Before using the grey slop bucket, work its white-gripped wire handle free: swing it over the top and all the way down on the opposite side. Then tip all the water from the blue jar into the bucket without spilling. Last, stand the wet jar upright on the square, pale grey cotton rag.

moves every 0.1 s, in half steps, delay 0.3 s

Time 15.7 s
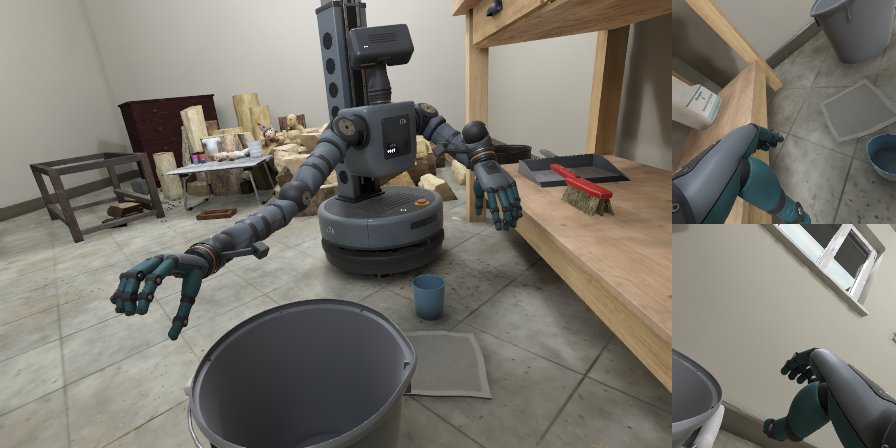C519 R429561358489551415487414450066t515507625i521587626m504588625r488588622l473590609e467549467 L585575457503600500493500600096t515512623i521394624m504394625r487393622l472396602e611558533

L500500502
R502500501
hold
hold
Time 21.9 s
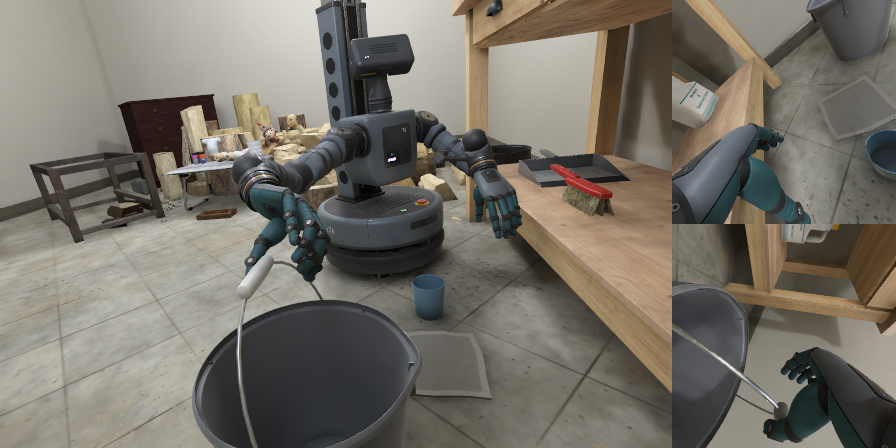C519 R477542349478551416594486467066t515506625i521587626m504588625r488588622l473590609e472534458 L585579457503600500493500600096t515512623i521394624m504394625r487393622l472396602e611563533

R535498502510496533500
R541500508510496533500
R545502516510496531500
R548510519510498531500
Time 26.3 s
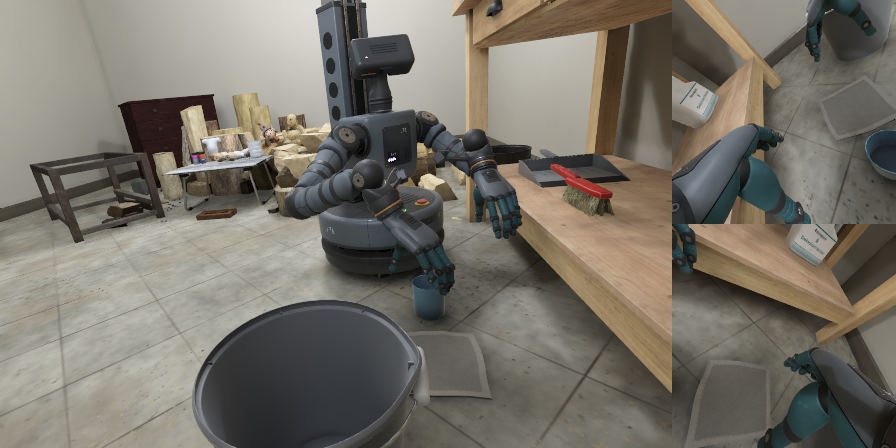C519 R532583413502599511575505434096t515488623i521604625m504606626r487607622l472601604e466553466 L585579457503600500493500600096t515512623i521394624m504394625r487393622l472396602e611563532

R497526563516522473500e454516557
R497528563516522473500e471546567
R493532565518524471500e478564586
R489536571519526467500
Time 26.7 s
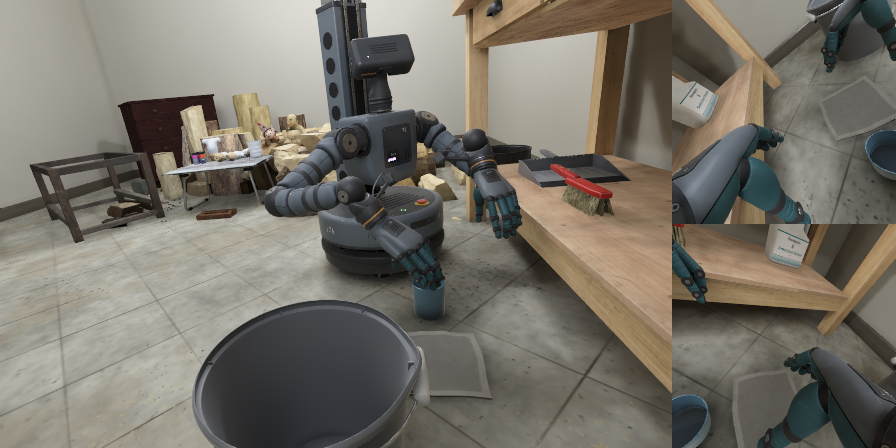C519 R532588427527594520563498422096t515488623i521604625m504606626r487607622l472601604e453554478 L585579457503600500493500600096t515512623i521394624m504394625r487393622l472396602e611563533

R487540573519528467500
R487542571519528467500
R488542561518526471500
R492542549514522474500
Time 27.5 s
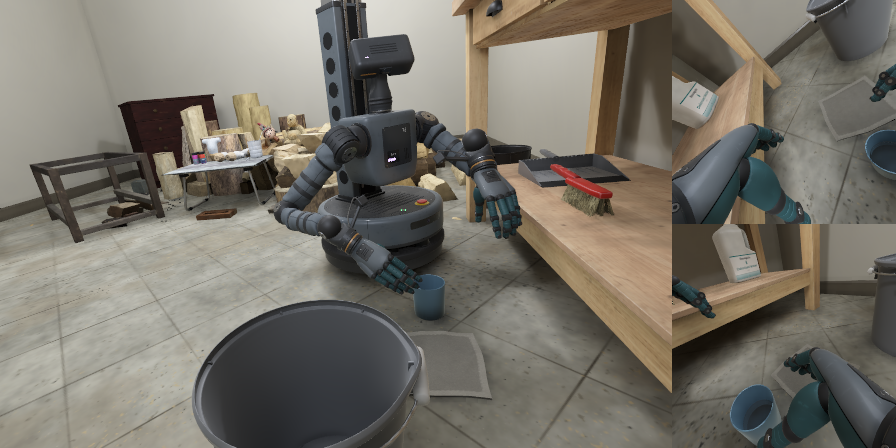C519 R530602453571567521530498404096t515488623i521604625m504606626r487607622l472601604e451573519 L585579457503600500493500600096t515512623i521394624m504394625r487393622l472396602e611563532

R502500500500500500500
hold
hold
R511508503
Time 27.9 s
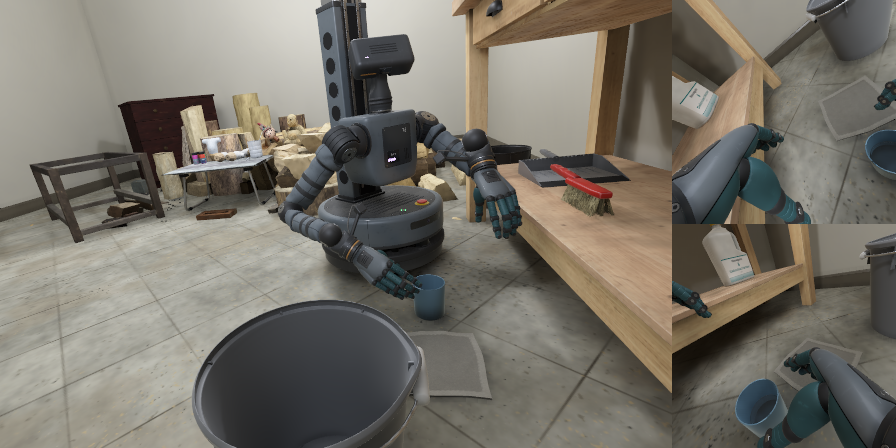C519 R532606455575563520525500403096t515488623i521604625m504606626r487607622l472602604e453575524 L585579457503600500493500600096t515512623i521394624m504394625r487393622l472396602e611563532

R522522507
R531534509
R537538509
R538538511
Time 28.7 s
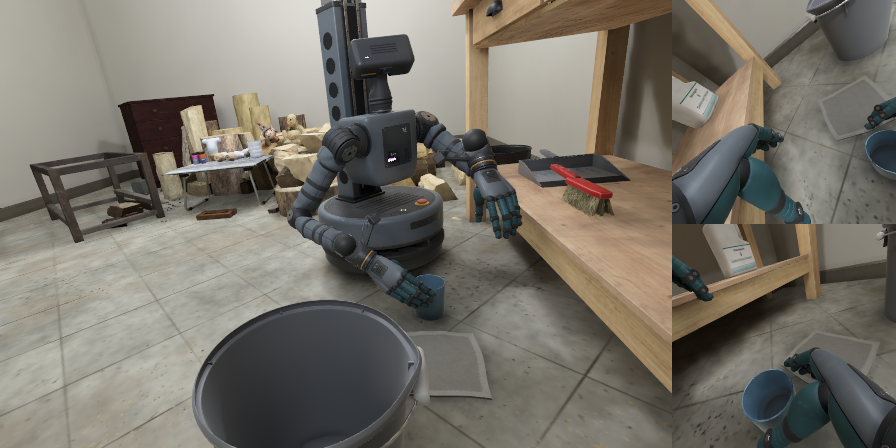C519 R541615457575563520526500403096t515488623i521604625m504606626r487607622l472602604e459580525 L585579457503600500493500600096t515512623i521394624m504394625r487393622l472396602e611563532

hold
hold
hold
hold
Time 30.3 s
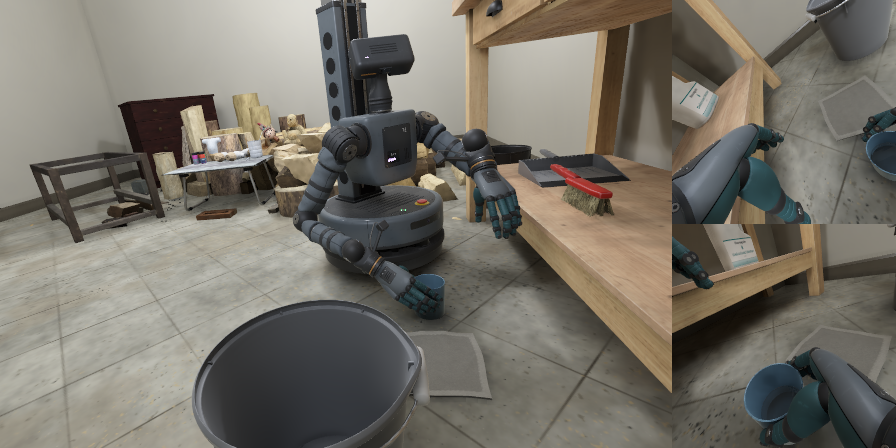C519 R545620458575563520526500403088t515496624i521597627m504601626r488602622l472600605e464583525 L585579457503600500493500600096t515512623i521394624m504394625r487393622l472396602e611563532

R502500500m500495500r500496500l500495502
Rm500495500r500496500
R500500500m500495500r500496500l500496501
Rm500495500r500496500l500492501
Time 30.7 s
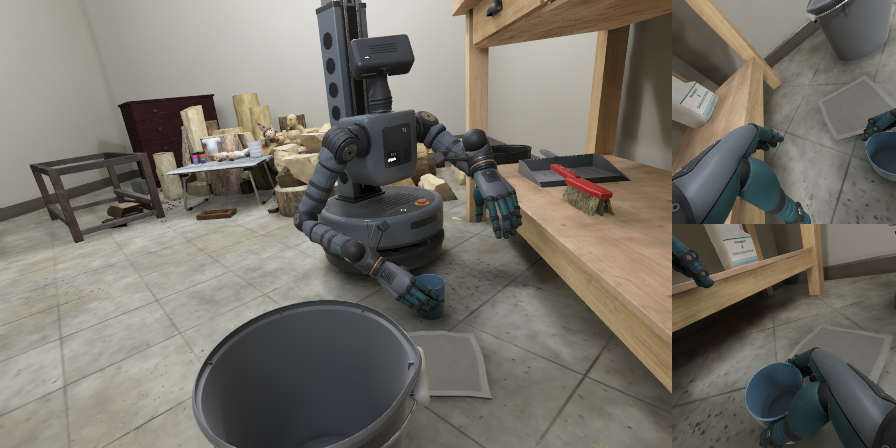C519 R546620458575563520526500403089t515495624i521602626m504596625r488597622l472594607e464583525 L585579457503600500493500600096t515512623i521394624m504394625r487393622l472396602e611563532

Rm500495500r500496500
Rm500499500r500496500l500494500
Rt500509502i500498501m500499500r500501500l500509498
R500494500t500519502i500493502m500497500
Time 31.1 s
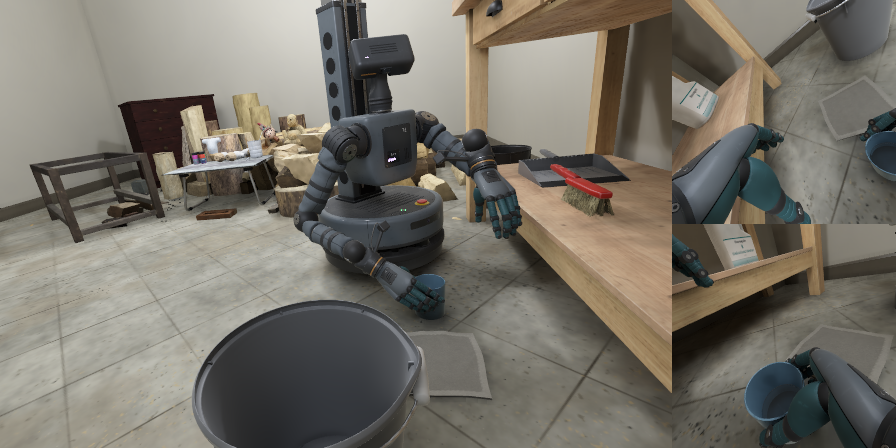C519 R546621458575563520525500403086t515495624i521602626m504590626r488591622l472585609e464583525 L585579457503600500493500600096t515512623i521394624m504394625r487393622l472396602e611563532

R500484500t501526501i500489502m500494499
R500466498t501521501m500490499
R496450493m500488499
R492432483500502500500t501518500m501487499l500499501
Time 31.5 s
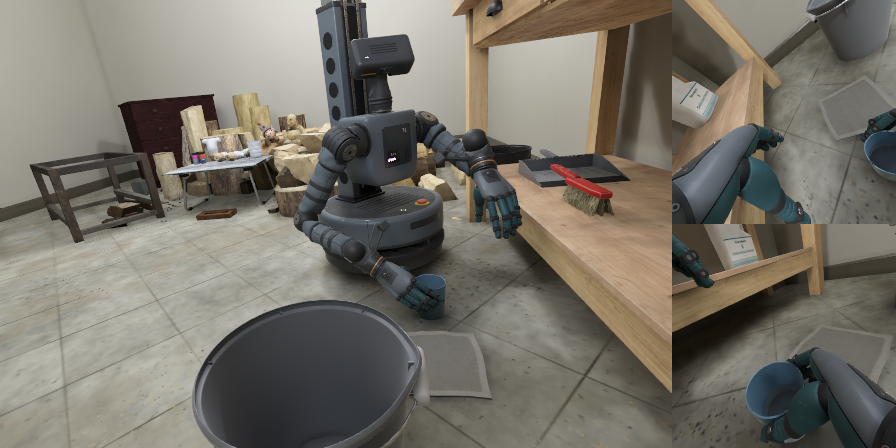C519 R546620458575563520526500403080t515500626i521599626m504592626r488592622l472593608e464583525 L585579457503600500493500600096t515512623i521394624m504394625r487393622l472396602e611563532

R488420474500506500500r500499500
R483414465500512500500t501519500i500496501
R477412456500518500500
R471416447500522498500
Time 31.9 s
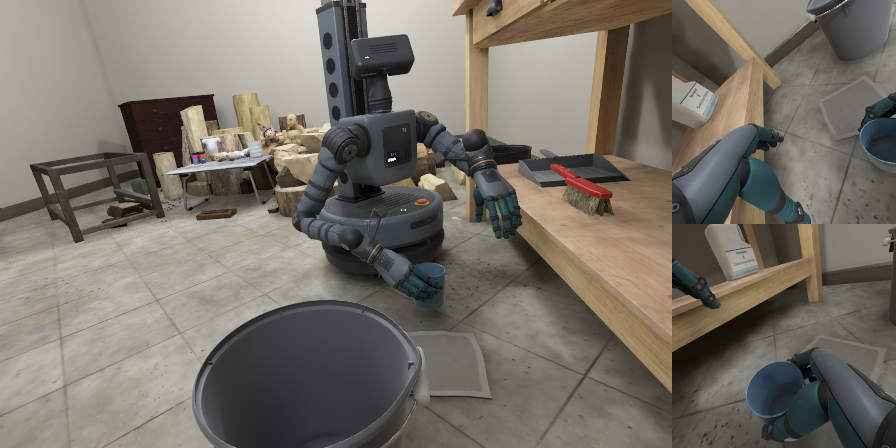C519 R544606455576563518523500403077t515502625i521595627m504592625r488592622l472593608e463582523 L585579457503600500493500600096t515512623i521394624m504394625r487393622l472396602e611563532

R467422442500524498500
R466426436498524500500
R463430433498524500500
R459436432500526500500
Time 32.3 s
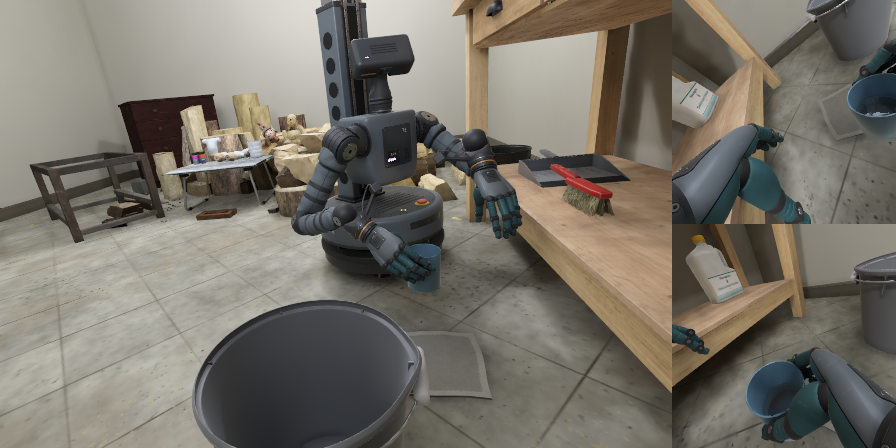C519 R538588443578562506508501400078t515502625i521596627m504592625r488591622l472593608e463583516 L585579457503600500493500600096t515512623i521394624m504394625r487393622l472396602e611563532

R456440430500526500500
R454444429498526500500
R452446429498526500500
R450450430500526500500
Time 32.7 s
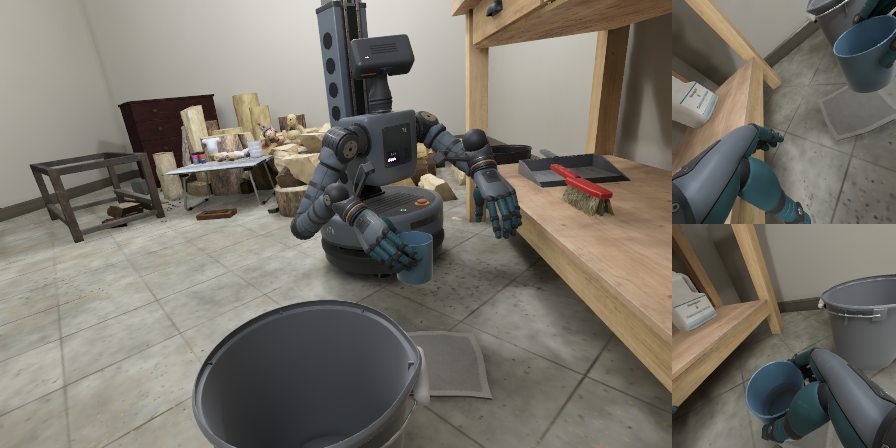C519 R529574427577563491489500401078t515502625i521596627m504592625r488591622l472593608e464581503 L585579457503600500493500600096t515512623i521394624m504394625r487393622l472396602e611563532

R446452429500528500500
R443456427500528500500
R441458428498526500500
R440462430498524500500
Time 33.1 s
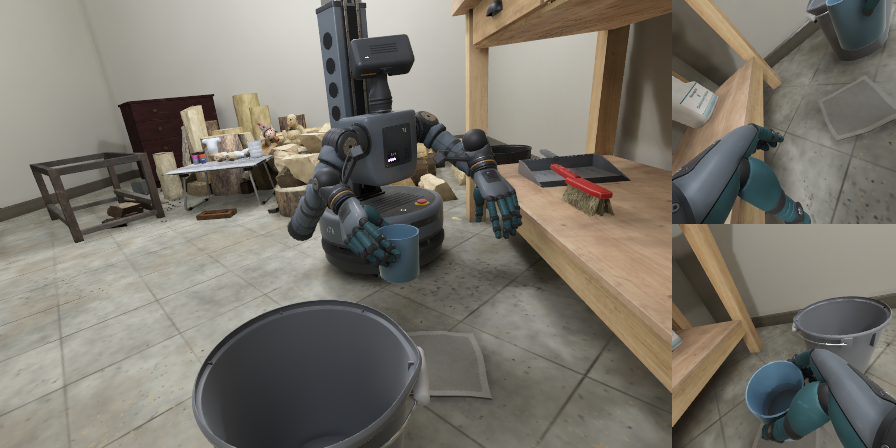C519 R520564413575563478472501404078t515502625i521596627m504592625r488591622l472593608e464578494 L585579457503600500493500600096t515512623i521394624m504394625r487393622l472396602e611563532

R438464431498524500500
R436468431498526500500
R434470432500524500500
R430474433500524500500
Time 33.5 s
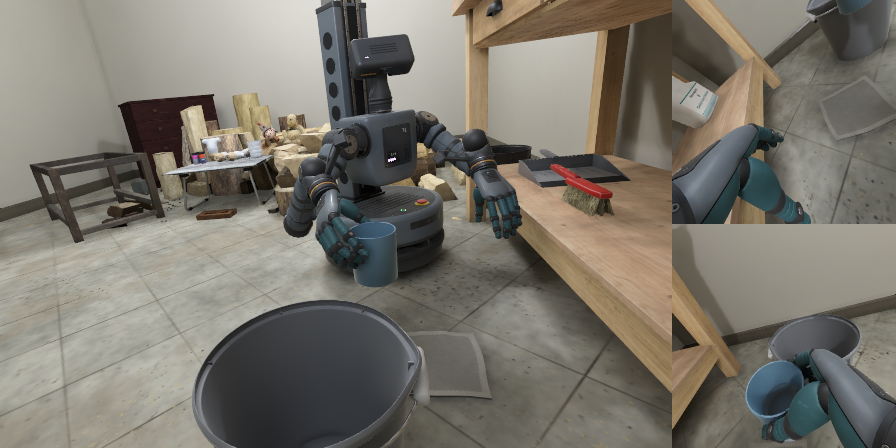C519 R506556396569563464454500411078t515502625i521596627m504592625r488591622l472593608e464571483 L585579457503600500493500600096t515512623i521394624m504394625r487393622l472396602e611563532

R427476436498522500500
R423480439498522500500
R422482441498520500500
R420486443498518500500t502519500i499494501m500487499
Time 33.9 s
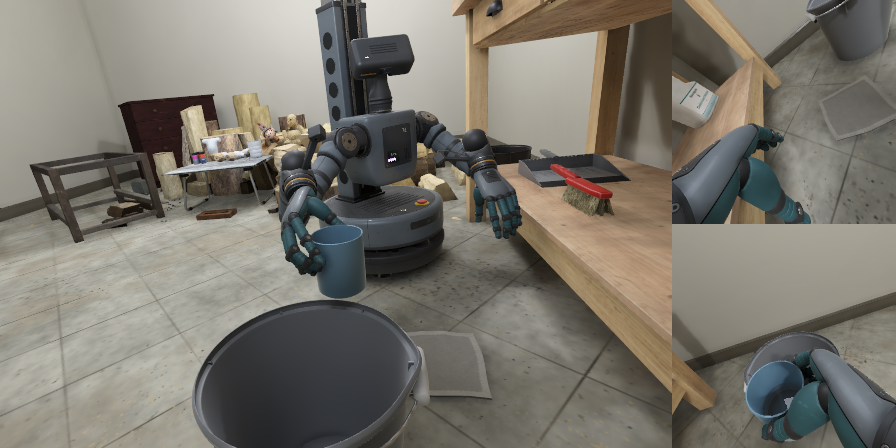C519 R489550378561563451437501422078t515502625i521596627m504592625r488591622l472593608e463561474 L585579457503600500493500600096t515512623i521394624m504394625r487393622l472396602e611563532

R422490449498516500500
R430494459499514502500
R439498468499510502500
R453498476498508500500
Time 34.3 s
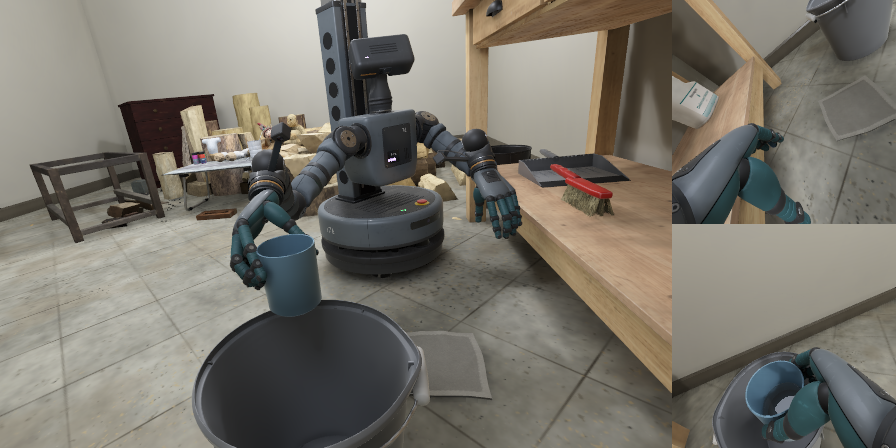C519 R471547365554562443427501431077t515501625i520596627m504592625r488591622l472593608e463552468 L585579457503600500493500600096t515512623i521394624m504394625r487393622l472396602e611563532

R467498483
R484498492
hold
R500496502500502500500
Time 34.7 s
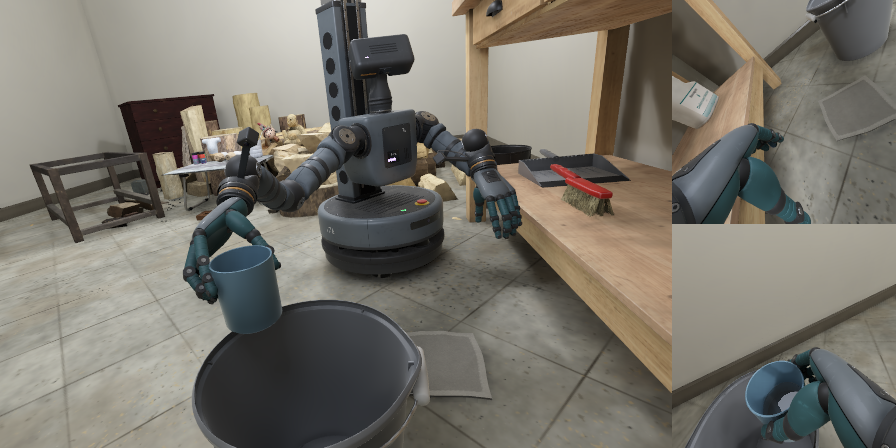C519 R460547360550562440423500436077t516501625i520595627m503592625r488591622l472593608e464547465 L585579457503600500493500600096t515512623i521394624m504394625r487393622l472396602e611563532

hold
Rt500519500i501496501
hold
hold
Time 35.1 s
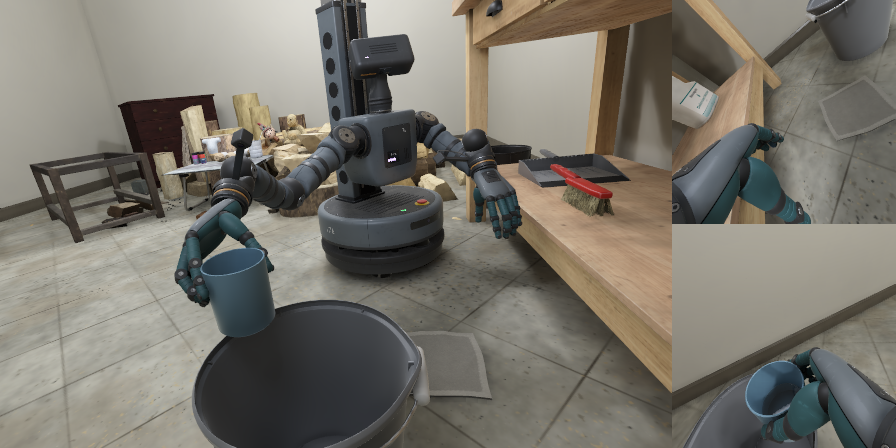C519 R459547359550563440423500436077t516501625i520595627m503592625r488591622l472593608e464545465 L585579457503600500493500600096t515512623i521394624m504394625r487393622l472396602e611563533

R501498504
hold
hold
R502496501
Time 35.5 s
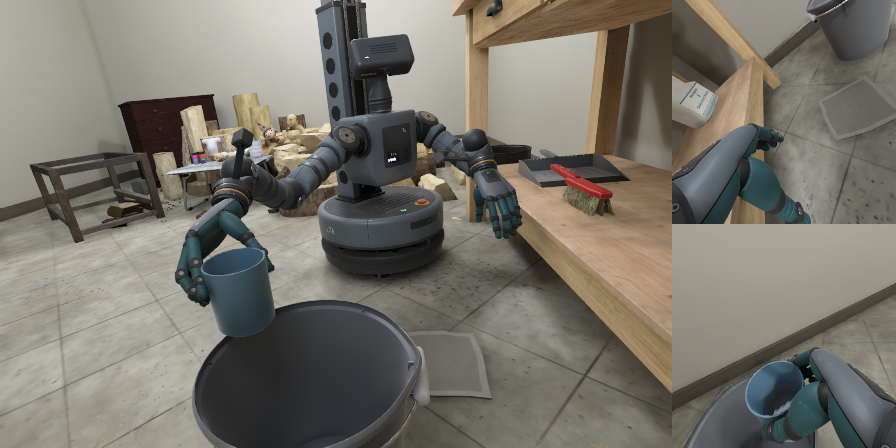C519 R459547359550563440423500436078t515501625i521596627m503592625r488591622l472593608e464545465 L585579457503600500493500600096t515512623i521394624m504394625r487393622l472396602e611563533

hold
R500496502
R499494502501500506500
R497490503504500517500
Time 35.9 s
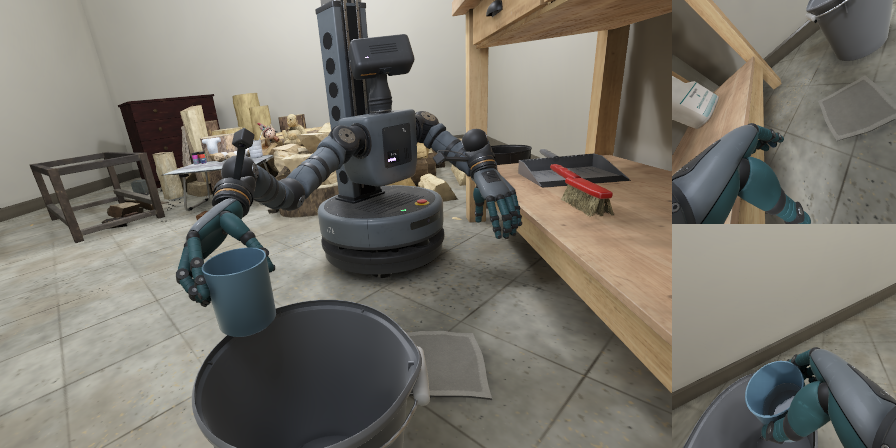C519 R459547359550563440423500436078t515501625i521596627m503592625r488591622l472593608e464545465 L585579457503600500493500600096t515512623i521394624m504394625r487393622l472396602e611563532

R499486502507500527500
R499484502508500533500
R500486502509500535500
R502490501509500535500
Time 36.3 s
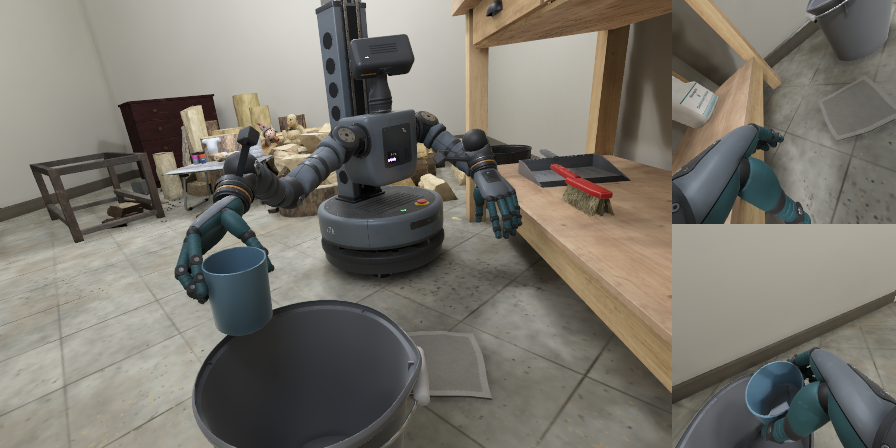C519 R459547359544568441423495436078t515501625i521596627m504592625r488591622l472593608e464544464 L585579457503600500493500600096t515512623i521394624m504394625r487393622l472396602e611563532

R504492501507498535500
R504494501509498537500
R506496501509500537500t499519500
R508496500509500537500
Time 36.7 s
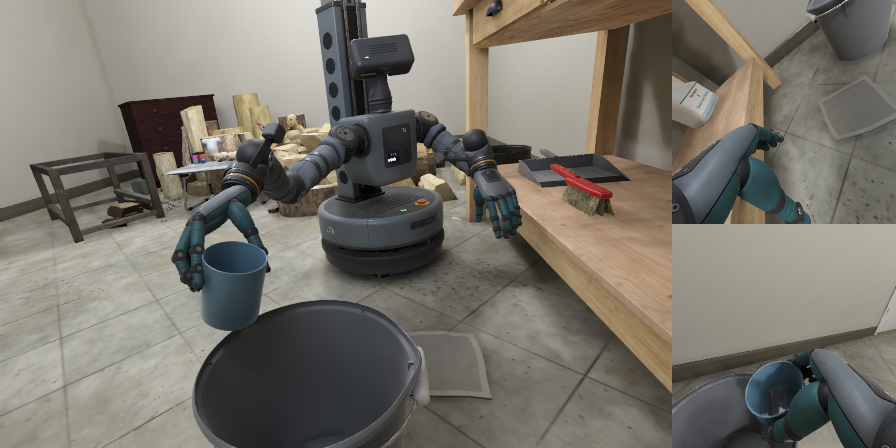C519 R458545359522582447428477435078t515501625i521596627m504592625r488591622l472593608e466540462 L585579457503600500493500600096t515512623i521394624m504394625r487393622l472396602e611563532

R510498500509500537500
R510500500509500535500
R512502499509500535500
R514502499507500537500
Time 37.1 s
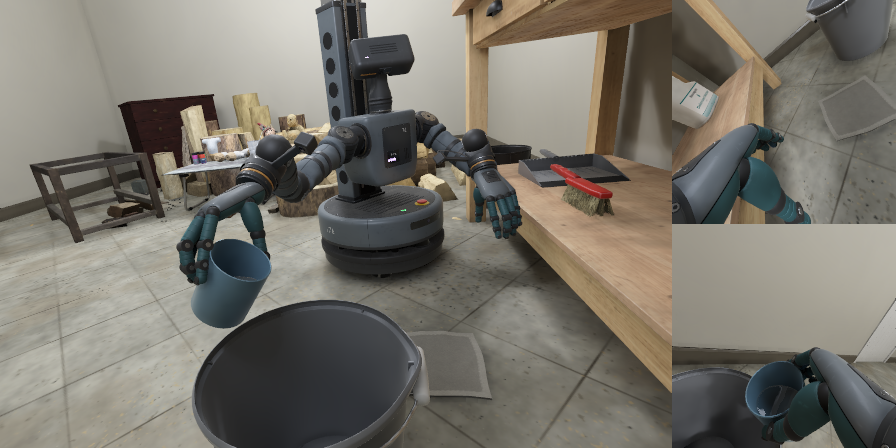C519 R459545359500588452435464433078t515501625i521596627m504592625r488591622l472593608e468540461 L585579457503600500493500600096t515512623i521394624m504394625r487393622l472396602e611563532

R514502499507500537500
R516504498509500537500
R516502498509500537500
R518502498509500537500
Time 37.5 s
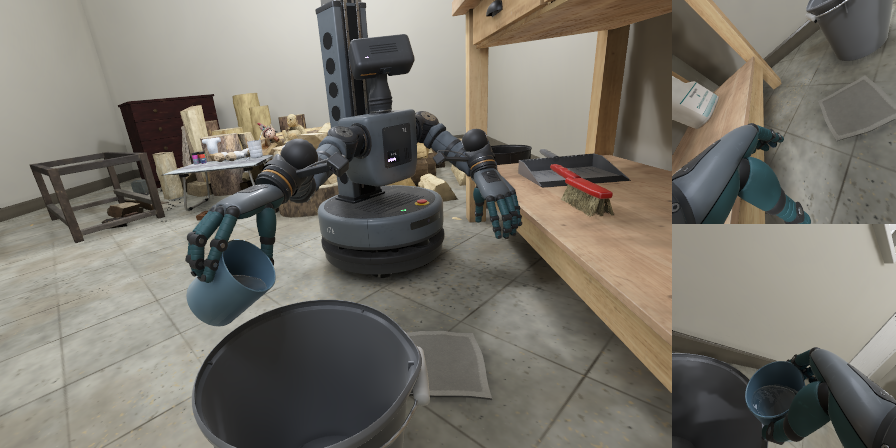C519 R461546359476587458447452430078t514501625i521596627m504591625r488591622l472593608e472540459 L585579457503600500493500600096t515512623i521394624m504394625r487393622l472396602e611563532

R518504498509500535500t500520500i499495501r500499500
R518504498509500535500
R518502498509500537500
R518500498509500537500
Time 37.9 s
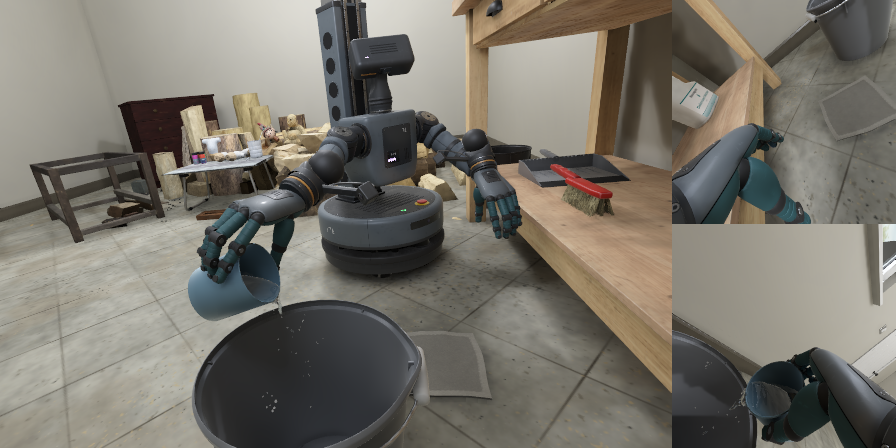C519 R463547358452580464462444427078t515501625i521596627m504591626r488591622l472593608e477540457 L585579457503600500493500600096t515512623i521394624m504394625r487393622l472396602e611563532

R518502498509500535500
R517502496509500535500
R517498496509500537500
R518498498509500537500
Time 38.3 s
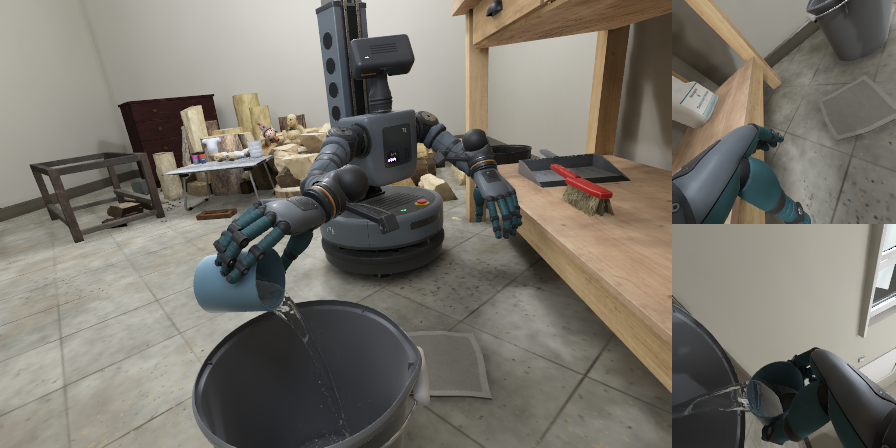C519 R466547357431566469478441423078t515501625i520596627m504591626r488591622l472593608e483541455 L585579457503600500493500600096t515512623i521394624m504394625r487393622l472396602e611563532

R516498498509500535500
R516498498508500533500
R514498499508500531500
R512500499506500525500
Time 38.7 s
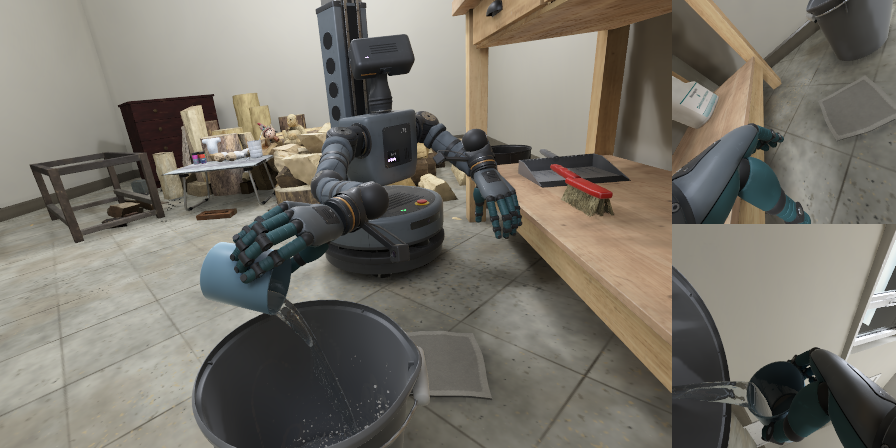C519 R470547356414544473496443418078t515501625i520596627m504591626r488591622l472593608e491541454 L585579457503600500493500600096t515512623i521394624m504394625r487393622l472396602e611563532

R509500502504500517500
hold
hold
hold
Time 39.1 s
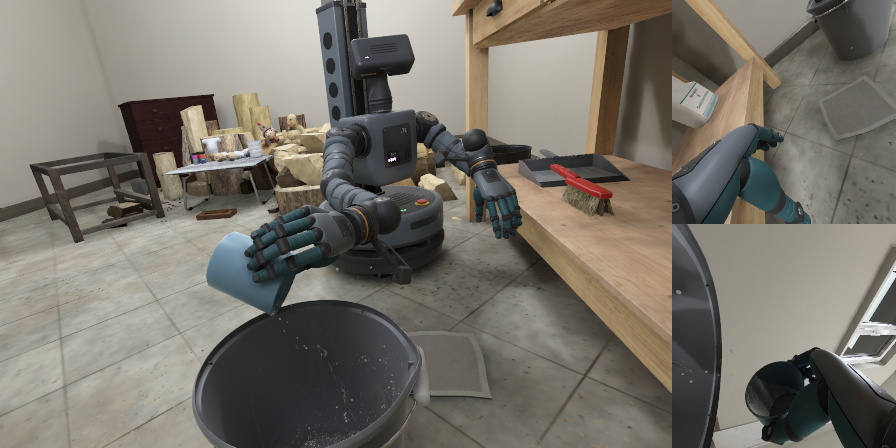C519 R472546356407528475507447415078t515501625i520596627m504591626r488591622l472593608e495542453 L585579457503600500493500600096t515512623i521394624m504394625r487393622l472396602e611563532

hold
hold
R499498502
hold
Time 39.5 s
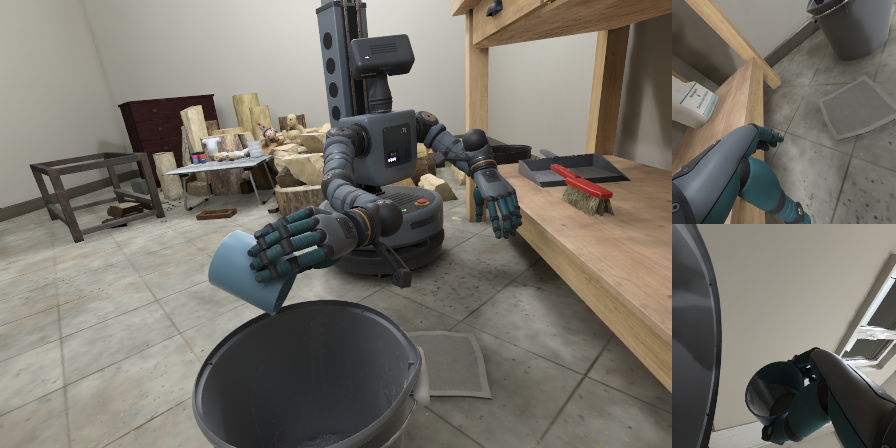C519 R472547356407528475507447415078t515501625i520596627m504591626r488591622l472593608e495542453 L585579457503600500493500600096t515512623i521394624m504394625r487393622l472396602e611563532

hold
hold
R493496504497500486500
R485494506493500473500
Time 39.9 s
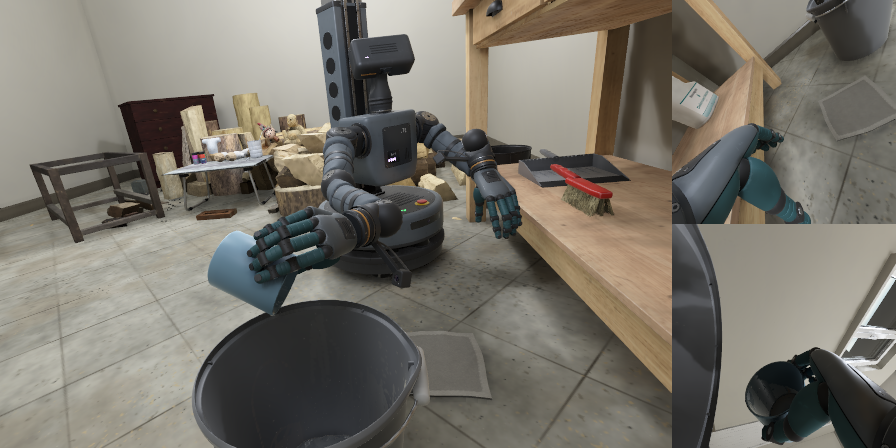C519 R472547356407528475507447415078t515501625i520596627m504591626r488591622l472593608e495542453 L585579457503600500493500600096t515512623i521394624m504394625r487393622l472396602e611563532

R480496509489500462500
R478498510486500452500
R475496508487500446500t501521500i500496501m501488500
R473494509486500444500e458490506
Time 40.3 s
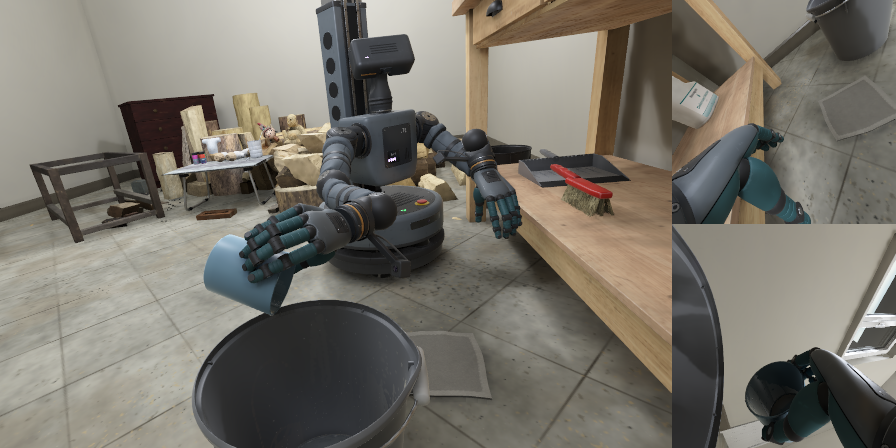C519 R470547356412539474499444417078t515501625i520596627m504591626r488591622l472593608e493542453 L585579457503600500493500600096t515512623i521394624m504394625r487393622l472396602e611563532

R473492509486500444500
R473490509486500444500
R473490509484500442500
R476488510484500444500
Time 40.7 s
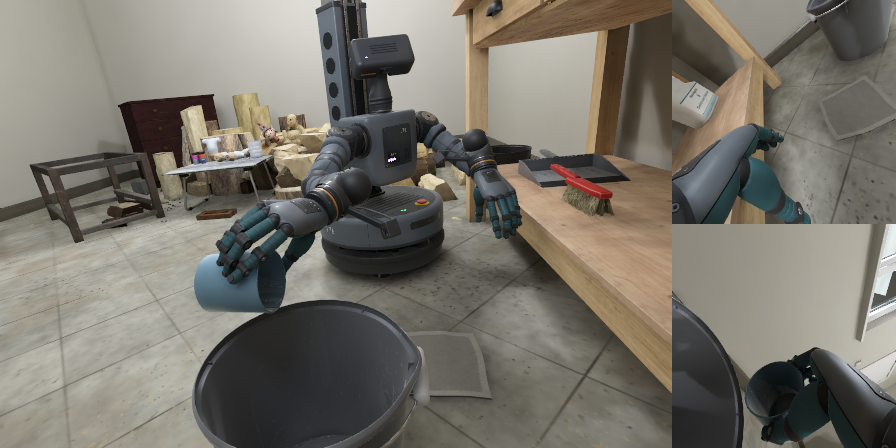C519 R465548358438572468472441424079t515500625i520598627m504591626r488591622l472593608e481540455 L585579457503600500493500600096t515512623i521394624m504394625r487393622l472396602e611563532

R492478516486498444500
R514470523486498444500
R545470532486494444500
R572476540488490443500
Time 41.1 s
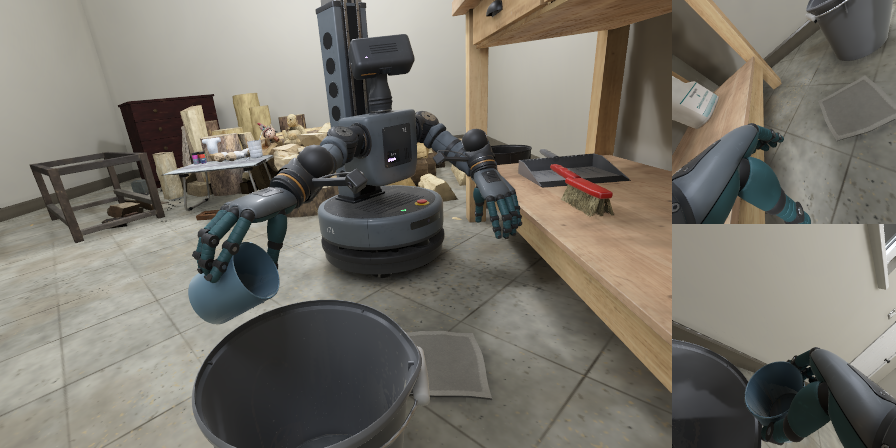C519 R462546359469586460451449429079t515500625i520598627m504591626r488591622l472593608e474540458 L585579457503600500493500600096t515512623i521394624m504394625r487393622l472396602e611563532

R594488547491486447500
R607504550493482448500e486536520
R611522549494480452500e493546522
R609538550498480457500
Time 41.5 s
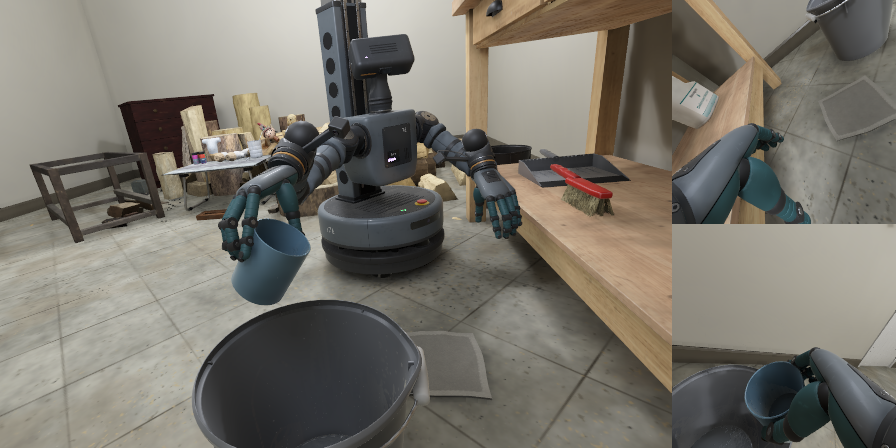C519 R475541366510586451436467430079t515500625i520598627m504591626r488591622l472593608e468542461 L585579457503600500493500600096t515512623i521394624m504394625r487393622l472396602e611563533

R605554550499478463500
R598566548500476467500
R590578548502478473500
R582586548503478477500
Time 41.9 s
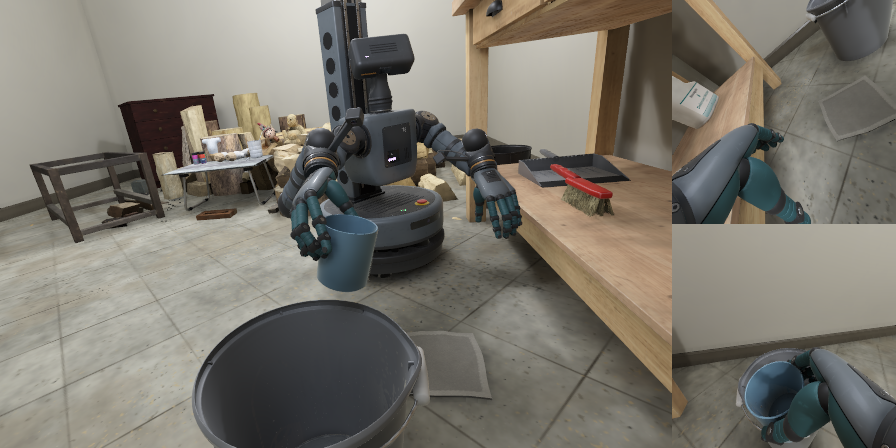C519 R503548379549573453441488420079t515500625i520598627m504591626r488591622l472593608e467556468 L585579457503600500493500600096t515512623i521394624m504394625r487393622l472396602e611563533

R574592550502480483500
R568598549502482491500
R559604547501482498500e505546554
R549608548500482498500e501538555
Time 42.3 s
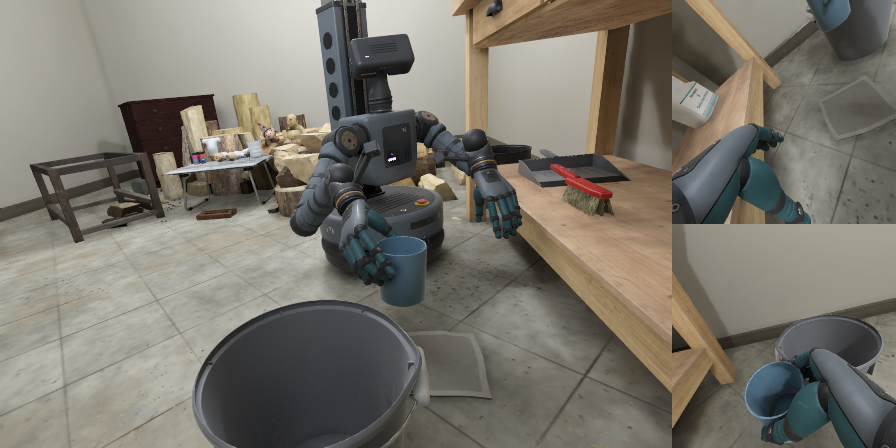C519 R520563388567564462452498412079t515500625i520598627m504591626r488591622l472593608e470568475 L585579457503600500493500600096t515512623i521394624m504394625r487393622l472396602e611563533

R539612548500484500500e504536559
R532614546500488500500e507532556
R520608540500492500500e508526550
R512598534500494500500e508520541
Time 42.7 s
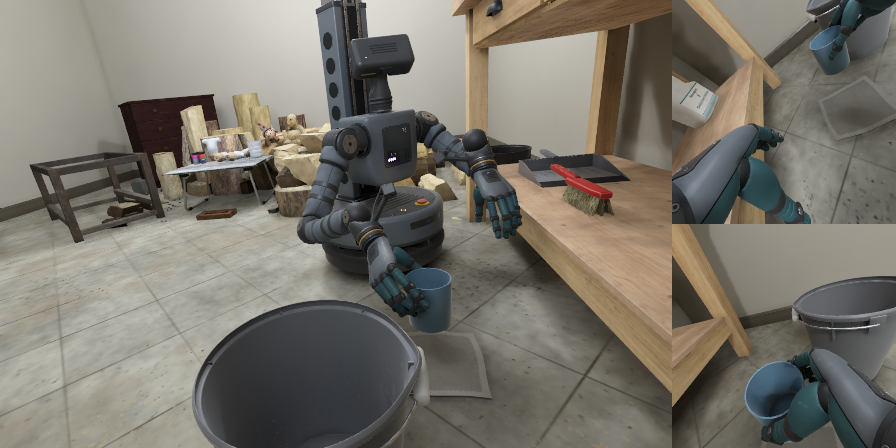C519 R533590400573563473465500406079t515500625i520598627m504591626r488591622l472593608e472581491 L585579457503600500493500600096t515512623i521394624m504394625r487393622l472396602e611563532

R506582525e510514531
R502566518e510510522
R498546511
R499530504
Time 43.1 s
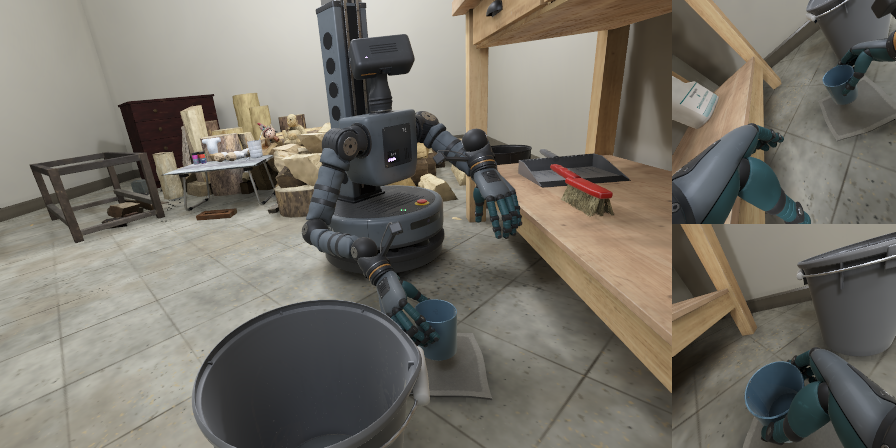C519 R537610407574562476469500405079t515500625i520598627m504591626r488591622l472593608e473585499 L585579457503600500493500600096t515512623i521394624m504394625r487393622l472396602e611563532

hold
R500502500
hold
hold
